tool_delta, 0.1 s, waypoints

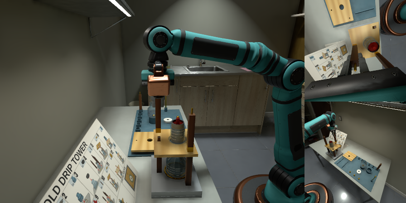R 17 233 638, 0 100 2, 100 0 1, 19. Camera 562, -1 33 94, 100 2 0

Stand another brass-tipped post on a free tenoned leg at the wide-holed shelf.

R492501509500500500492
